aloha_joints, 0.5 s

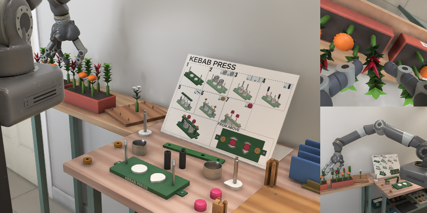R joints -15 63 30 61 -58 60 -61, 747 361 190, 25 2 -97, -9 100 0, 34, tips 0 -30 176, 30 113 166, 0 27 178, -30 113 166. Torso joints 934. Camera -544 -671 583, 85 41 -34, 44 -90 1
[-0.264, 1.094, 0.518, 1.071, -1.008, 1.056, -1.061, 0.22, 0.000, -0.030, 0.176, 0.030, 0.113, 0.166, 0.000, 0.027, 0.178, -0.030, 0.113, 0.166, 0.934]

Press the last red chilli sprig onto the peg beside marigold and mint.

[-0.265, 1.103, 0.516, 1.071, -1.009, 1.045, -1.055, 0.12, 0.000, -0.026, 0.175, 0.030, 0.113, 0.165, 0.000, 0.020, 0.177, -0.030, 0.113, 0.166, 0.934]
